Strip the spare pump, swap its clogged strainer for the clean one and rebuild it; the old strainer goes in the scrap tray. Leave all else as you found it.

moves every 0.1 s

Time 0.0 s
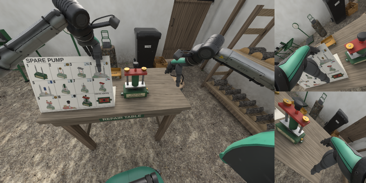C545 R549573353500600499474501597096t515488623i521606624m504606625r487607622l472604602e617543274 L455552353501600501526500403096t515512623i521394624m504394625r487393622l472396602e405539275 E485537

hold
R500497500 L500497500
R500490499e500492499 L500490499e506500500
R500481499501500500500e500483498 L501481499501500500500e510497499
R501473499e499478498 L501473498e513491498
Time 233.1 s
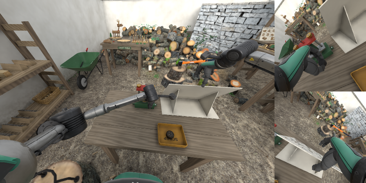C542 R589576361500600500510500599080t515500625i523594625m506594625r490540566l478539560e619537258 L519612350500600500490500401022t515471624i524434626m506433625r490458556l478458551e436576296 E505540

L497444515e504478515
R500499499 L497443515e506476515
L497444516
L497445518
L495452525
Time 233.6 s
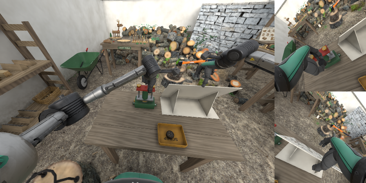C542 R589575361500600500510500599080t515500625i523594625m506594625r490540566l478539560e619537258 L518584358501600500490500401022t515471624i524434626m506433625r490458556l478458551e439565303 E505540

L493461535
L492477540
L492495538
L494507531
L495509522
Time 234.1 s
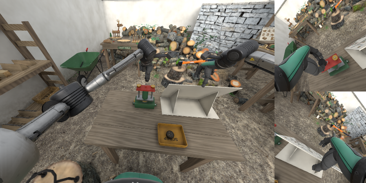C542 R589576361500600500510500599080t515500625i523594625m506594625r490540566l478539560e619537258 L514578375500600499490499401022t515471624i524434626m506433625r490458556l478458551e443556306 E505540

L497506514501500500500
L498504508
L499502504
L500501502
hold
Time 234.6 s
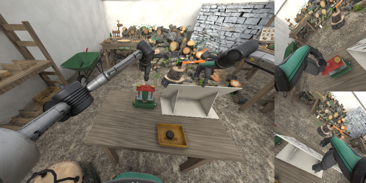C542 R589576361500600500510500599080t515500625i523594625m506594625r490540566l478539560e619537258 L514579379500600500490500401022t515471624i524434626m506433625r490458556l478458551e444556306 E505540

hold
hold
L500507501
L500515502
L500518502
R500500500 L500515500e497504499
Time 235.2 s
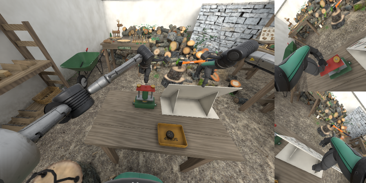C542 R589576361500600500510500599080t515500625i523594625m506594625r490540566l478539560e619537258 L514584380500600500490500401022t515471624i524434626m506433625r490458556l478458551e445558306 E505540

L500510499
L500508499
L500506500
L500506500
L500504500
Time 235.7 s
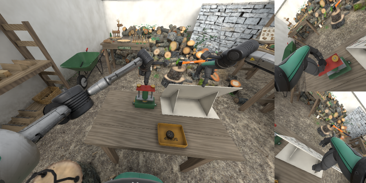C542 R589575361500600500510500599080t515500625i523594625m506594625r490540566l478539560e619537258 L514588379500600500490500401022t515471624i524434625m506433625r490458556l478458551e444559306 E505540

hold
hold
hold
L499501500
L499502500t501488497i499507498m500506498r500499500
Lt500496499i500502499m500502499r500499500
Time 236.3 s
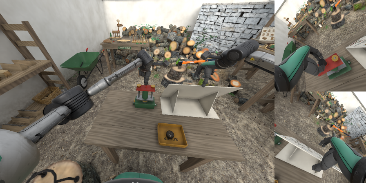C542 R589575361500600500510500599080t515500625i523594625m506594625r490540566l478539560e619537258 L514589379500600500490500401022t515471624i524434625m506433625r490458556l478458551e444559305 E505540

Lt500501500i500499500m500499500r500501500
Lt500501500i500498500m500498500r500501500
Lt500501500i500498500m500498500
Lt500502500i500497500m500497500
Lt500506500i500494500m500494500r500500501l500501501
Lt500510500i500492500m500493500r500502503l501502503
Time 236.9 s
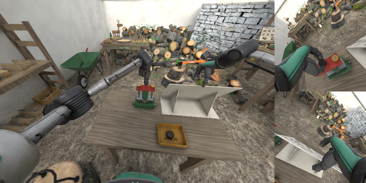C542 R589575361500600500510500599080t515500625i523594625m506594625r490540566l478539560e619537258 L514589379500600500490500401030t515475624i524430625m506429625r490458556l478459551e444559305 E505540

Lt500508500r500501506l501502505
Lr500501504l500501503
Ll500500502
Lr500499504l500500502
hold
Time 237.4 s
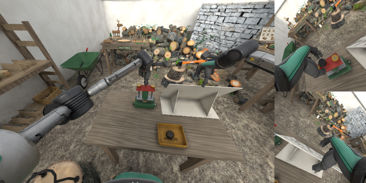C542 R589575361500600500510500599080t515500625i523594625m506594625r490540566l478539560e619537258 L514589379500600500490500401044t514483624i524424625m506424625r490460562l478461556e444559305 E505540

hold
Lr500500502l501500502
hold
L500497500r500501501
L500486499l500500501
L500475499
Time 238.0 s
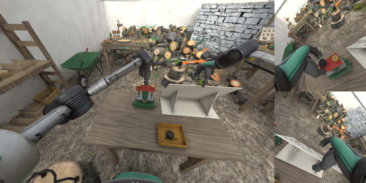C542 R589575361500600500510500599080t515500625i523594625m506594625r490540566l478539560e619537258 L514587379500600500490500401044t515483624i524424625m506424625r490460566l479461559e444559305 E505540

L500478499
hold
hold
L500500500
hold
Lt505498501i500496500m500499501
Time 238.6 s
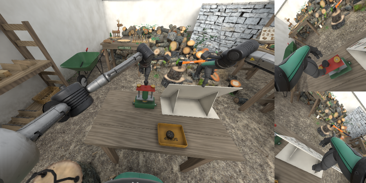C542 R589575361500600500510500599080t515500625i523594625m506594625r490540566l478539560e619537258 L514582379500600500490500401044t515483624i524424625m506424625r490460566l479461559e444557306 E505540

Lt528484499i501481499m500489502r500501505l500500501
Lt549462487i502458491m500460500r498491535l500501513
Lt549442469i503442476m499439488r494449554l493479540
Lt523434456i502453474m498439477r493405533l481436538
Lt495446460i500478484m498461477r493404498l481418512
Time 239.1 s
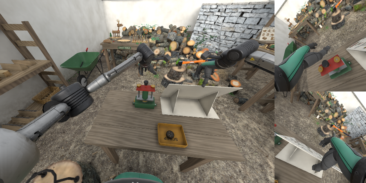C542 R589575361500600500510500599080t515500625i523594625m506594625r490540566l478539560e619537258 L514582379500600500490500401044t572419591i527362603m505358612r483393621l467424605e444557306 E505540

Lt486468476i500494494r498440477l484440491
Lt495490491i498503503m500496496l495476487
Lt497505504i493522517m499520515r501503502l498498498
Lt493521513i490555527m499568520r502544521l502517510
Lt481535512i493579521m501600489r506589505l512558509
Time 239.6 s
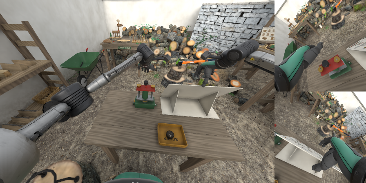C542 R589575361500600500510500599080t515500625i523594625m506594625r490540566l478539560e619537258 L514582379500600500490500401013t558406582i520382618m503372620r483368609l458387594e444557306 E505540

Lt469544502i498570507m503583459r507591467l519575479
Lt471538496i500542497m503542451r505559450l515558460
Lt480525494l510523464
Lt489511495i500504499r501503488
Lt495502496r500501494l501500494
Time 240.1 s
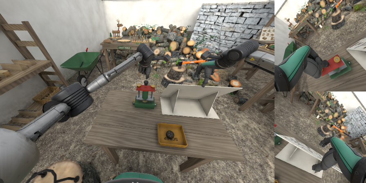C542 R589575361500600500510500599080t515500625i523594625m506594625r490540566l478539560e619537258 L514582379500600500490500401000t525455584i517452625m506456575r490460571l478461564e444557306 E505540

L499501500503500500500t498500498r500500495
L499504499507501499500t499500498
L498507498511501499500t499501498
L498508498513500499500t499501498
L499509498510500499500t499500499
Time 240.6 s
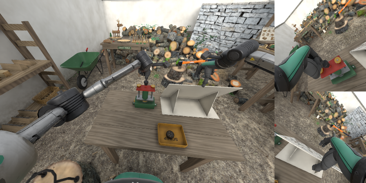C542 R589575361500600500510500599080t515500625i523594625m506594625r490540566l478539560e619537258 L513585379501599515489515402000t522456580i517451625m506456575r490460566l478461560e439561305 E505540

L500510499t499500500
L500511500
L500512500
L500516499500500500500
L499520499
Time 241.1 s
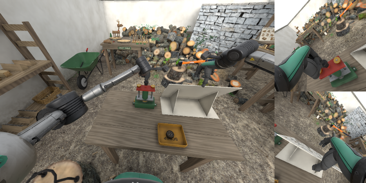C542 R589575361500600500510500599080t515500625i523594625m506594625r490540566l478539560e619537259 L513587380503598519489519402000t521456580i517452625m506456575r490460566l478461560e438564304 E505540

L499522500
Li500501500
hold
hold
L498524501i500499500
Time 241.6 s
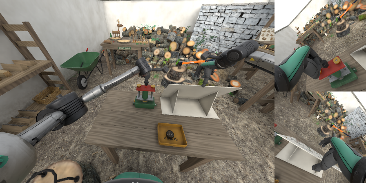C542 R589575361500600500510500599080t515500625i523594625m506594625r490540566l478539560e620537259 L514587380504598521489521403000t521456580i517453624m506456575r490460566l478461560e437564304 E505540

L498526500
L498526500
hold
Li499498501
hold
hold
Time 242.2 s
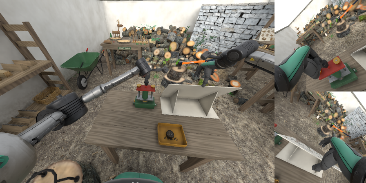C542 R589575361500600500510500599080t515500625i523594625m506594625r490540566l478539560e620537260 L514587380504598521489522403000t521456580i517452624m506456575r490460566l478461560e437565304 E505540

Li499498501
L498525501
L498518501e500499500
L498510501i500501500
L498502502
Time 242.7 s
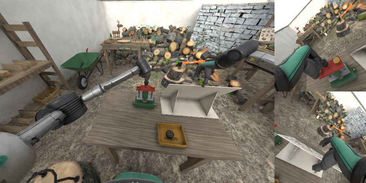C542 R589575361500600500510500599080t515500625i523594625m506594625r490540566l478539560e619537259 L514587380503598520489520403000t521456580i517450625m506456575r490460566l478461560e437564304 E505540

L499494502496500502500i500502499
L500490501493500502500
L501487501490500502500
L501489500488500501500
L501491501488500501500i500498501
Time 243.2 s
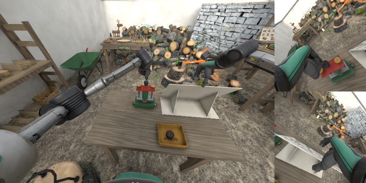C542 R589575361500600500510500599080t515500625i523594625m506594625r490540566l478539560e619537258 L513583379501600507489507401000t521456580i518454624m506456575r490460566l478461560e441559306 E505540

L501495501492500501500
hold
hold
hold
hold
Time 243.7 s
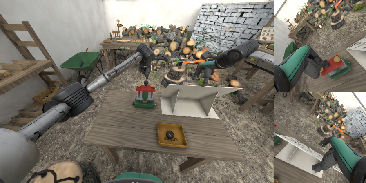C542 R589576361500600500510500599080t515500625i523594625m506594625r490540566l478539560e619537258 L514582379500600500489500401000t521456580i518452624m506456575r490460566l478461560e444557306 E505540

hold
L500501500
L499501500
hold
hold
hold
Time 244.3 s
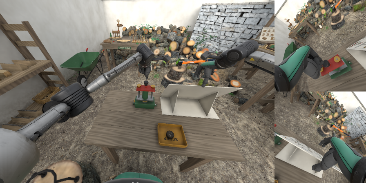C542 R589576361500600500510500599080t515500625i523594625m506594625r490540566l478539560e619537258 L513582379500600500489500401000t521456580i518452624m506456575r490460566l478461560e444557306 E505540

Lt500500502i499497501
Lt499502518i499483504m499499511
Lt497519538i501462504m498489532
Lt495542541i504454501m499461547l501500500
Lt495552526i505464498m501441539
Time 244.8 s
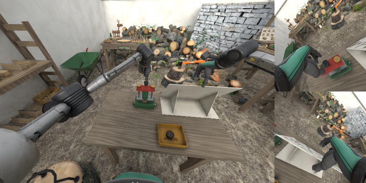C542 R589576361500600500510500599080t515500625i523594625m506594625r490540566l478539560e619537258 L513582379500600500489500401022t518471616i518420629m505446606r490460566l478461560e444557306 E505540

Lt497540507i505480497m502448519
Lt499519498i504487496m502472503
Lt500507498m501490499
hold
Lm500498500
Lt500493501i500499500m500503500
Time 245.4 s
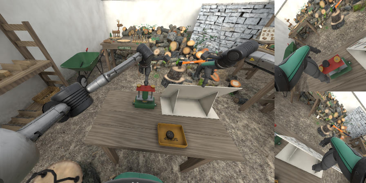C542 R589576361500600500510500599080t515500625i523594625m506594625r490540566l478539560e619537258 L513582379500600500489500401096t515512623i523399626m507394625r490460566l478461560e444557306 E505540

L500502500t500487502i500505500m500509500
L500505500t500484501i500509500m500512500
L500506499t500488500i500509499m500512500
L500506499t500490500i500509499m500512500
L500505500t500489500i500510500m500512500
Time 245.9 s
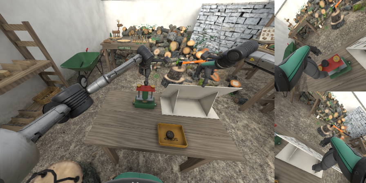C542 R589576361500600500510500599080t515500625i523594625m506594625r490540566l478539560e619537258 L513584379500600500489500401069t515494624i523410625m507409625r490460566l478461560e444558306 E505540

L500505500t500492500i500512500m500512500
L500505500i500510500m500505500
L500506500t500497500i500504500m500505500
L499509500t500502500m500501500
L499512500t500497500i500502500m500504500l500499499
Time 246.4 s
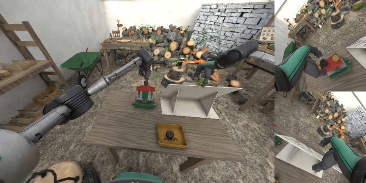C542 R589576361500600500510500599080t515500625i523594625m506594625r490540566l478539560e619537258 L513587379500600500489500401050t515486625i523421626m507420625r490460566l478461560e444559305 E505540

L500509499t500499500i500502500m500502500
Lt500496500m500502500
Lt500489498i500506499m500506498r500499498l501500498
Lt499498500i500503500m500503500r500500501l501500501
Lt499495500i500507500m500508500r500500501
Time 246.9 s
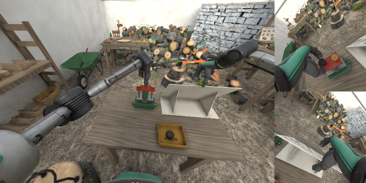C542 R589576361500600500510500599080t515500625i523594625m506594625r490540566l478539560e619537258 L513590379500600500489500401037t515478624i523427625m507426624r490460565l479461558e443560305 E505540

Lt500493501i500511501m500510501
Lt500499500i500501500m499500500
Lt501492499i500503499m500502499r500500499l500500499
Lt501489497i499504498m500504498r500500497l500500497
Lt501482495i499510497m500510497
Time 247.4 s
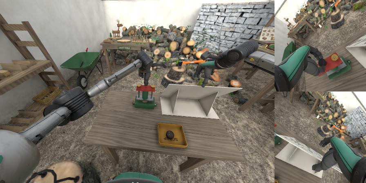C542 R589576361500600500510500599080t515500625i523594625m506594625r490540566l478539560e619537258 L513590379500600500489500401025t515472624i523432625m506432625r490460565l479461559e443560305 E505540

Lt501485496i499509498r500500497
L499498500r500500497l501499498
L499491500l501499498
L500484500r500500497l501499498
L501483500t501485496i499509498r500500497l500500498
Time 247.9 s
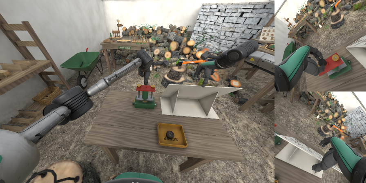C542 R589576361500600500510500599080t515500625i523594625m506594625r490540566l478539560e619537258 L513587379500600500489500401023t515471624i523433625m506433624r490460561l479460555e443559305 E505540

L501488500
Lr500499497l500500498
hold
L500497499r500499498l500499498
hold
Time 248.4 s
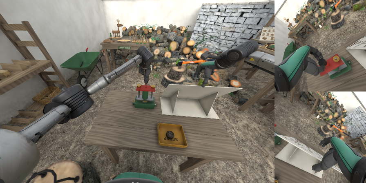C542 R589576361500600500510500599080t515500625i523594625m506594625r490540566l478539560e619537258 L513585379500600500489500401023t515471624i523433625m506434624r490459558l479459553e444558305 E505540

hold
L500503499r500499499l500499499
L500508499
L499512499
L499513500t501489497i499507498m500505499e497503499
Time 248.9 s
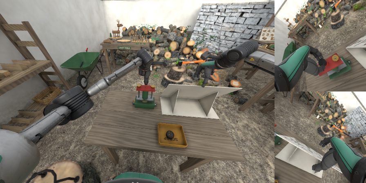C542 R589576361500600500510500599080t515500625i523594625m506594625r490540566l478539560e619537258 L513588379500600500489500401023t515471624i524433625m506433624r490458556l478458551e444560305 E505540

L500509500t500496499i500502499m500502499
Lt500501500i500499500m500499500
Lt500501500i500499500
Lt500502500i500498500m500498500
Lt500502500i500498500m500497500
Lt500507500i500494500m500494500r500501502l500501501
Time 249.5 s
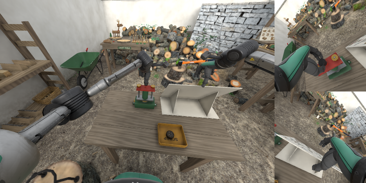C542 R589576361500600500510500599080t515500625i523594625m506594625r490540566l478539560e619537258 L513590379500600500489500401028t515474624i524431625m506431625r490458556l478458551e443560305 E505540

Lt500510500i500491500m500490500r500503503l500502503
Lt500509500m500493500r500501506l501502505
Lt500506500l500501503
Lr500500504l501502503
Ll501501503
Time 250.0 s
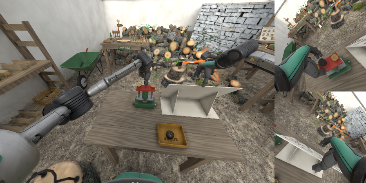C542 R589576361500600500510500599080t515500625i523594625m506594625r490540566l478539560e619537258 L514590379500600500489500401046t515484624i524422625m506422625r490460562l478460555e443560305 E505540

Lr500500502l501501503
Lr500500502
Ll500500502
Lr500500502
L499498500
L499489500
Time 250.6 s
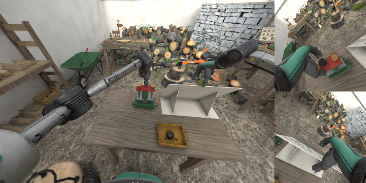C542 R589576361500600500510500599080t515500625i523594625m506594625r490540566l478539560e619537258 L513589379500600500489500401047t515485624i524422625m506422625r491460566l479461560e443560305 E505540

L500479500
L501472500
L497474500t500503500i500497500m500496500
L480486502t500509500i500491500m500491500
L462500504t500514500i500486500m500486500
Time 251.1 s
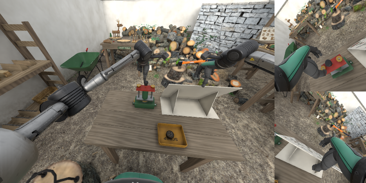C542 R589576361500600500510500599080t515500625i523594625m506594625r490540566l478539560e619537258 L509580380500600500489500401058t515490624i524416625m506417625r491460566l479461560e442556307 E505540

L451509506t500517500i500483500m500483500
L449510506t500518499i500485500m500482500e461507492
L450510505t500515499i500490500m500485501
L450510505i500492499m500491500
L451510505i500495499m500496500
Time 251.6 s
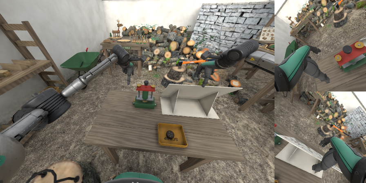C542 R589575361500600500510500599080t515500625i523594625m506594625r490540566l478539560e619537258 L484584382500600500489500401096t515512623i524396625m506394625r491460566l479461560e423560302 E505540

L454509505
L470506503
L487502501
hold
hold
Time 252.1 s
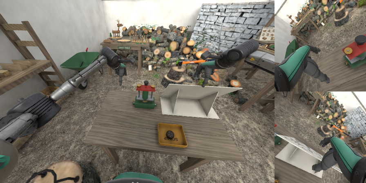C542 R589575361500600500510500599080t515500625i523594625m506594625r490540566l478539560e620537258 L473586383500600500489500401096t515512623i524394624m506394625r491460566l479461560e415561298 E505540

L501500500
hold
hold
hold
hold
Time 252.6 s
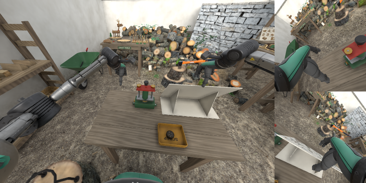C542 R589575361500600500510500599080t515500625i523594625m506594625r490540566l478539560e620537258 L474586384500600500489500401096t515512623i524394624m506394625r491460566l479461560e415561298 E505540

hold
hold
hold
hold
hold
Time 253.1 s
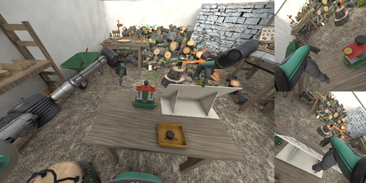C542 R589575361500600500510500599080t515500625i523594625m506594625r490540566l478539560e619537258 L474586384500600500489500401096t515512623i524394624m506394625r491460566l479461560e415561298 E505540

done
